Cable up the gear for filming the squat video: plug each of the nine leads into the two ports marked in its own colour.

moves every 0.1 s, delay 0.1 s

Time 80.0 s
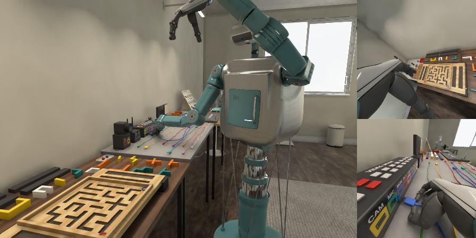C510 R455612680444579525538498592005t517532607i520561609m507543571e530564602 L511467461500600500582500557096t515512623i521394624m504394625e583466458

R502495500500499499500i503481488m500500497
R503490499500497500500t502516491i503485491m500500497
R502486499500495501500t502516491i503485491m500500497
R502485500500494500500t502515492i502486492m500500497
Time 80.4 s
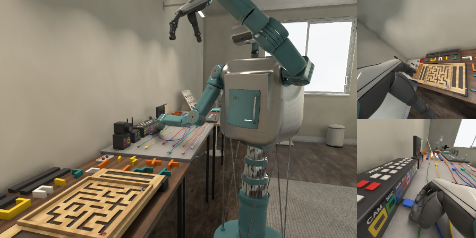C510 R456609680443579523536498593000t518537604i521555606m507543567e532565601 L511467461500600500582500557096t515512623i521394624m504394625e583466458

R501486500500494500500t502511495i501490495m500500497
R501489500500495500500t501509495
R501493500500497500500t500497502i500502503m500500509
Rt500501503i500499503m499500510
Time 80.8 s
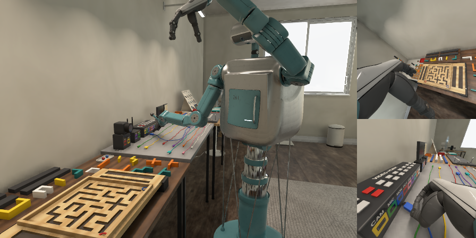C510 R456604680441579519528498596000t518541604i520552605m507543564e535566601 L511467461500600500582500557096t515512623i521394624m504394625e583466458

Rt500502502
Rt500504501
R500500500t500503498i500497498
Rt501497504i499503506
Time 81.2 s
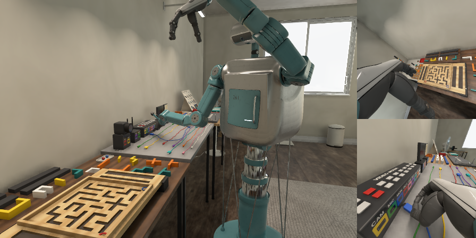C510 R457603680441579518528498596000t517541607i519552609m506543574e535566601 L511467461500600500582500557096t515512623i521394624m504394625e583466458

Rt499481514i496521516
Rt498463518i495542516
Rt498458512i497545507
Rt499467502i500530499
